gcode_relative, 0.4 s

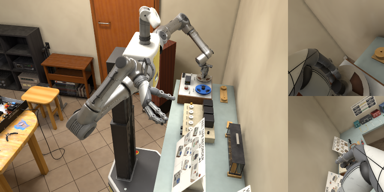R 258 -531 670, 91 -9 -39, -16 -97 -16, 104, tips 9 -10 133, 25 112 135, 7 113 135, -11 113 131. L 450 576 145, 0 -1 -100, -31 -95 1, 36, tips 14 -24 134, 26 -75 136, 7 -76 135, -11 -43 67. Base. Camera 321 -1283 1305, -17 78 -61, 98 21 -1

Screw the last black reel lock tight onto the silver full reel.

T1 G91 G1 X0.6 Y-0.3 Z-0.2
T2 G91 G1 X-0.6 Y-0.4 Z-0.4 A0.3 B0.4 C45.1 S33.6
T2 M100 (ring) 0.0 0.5 0.9
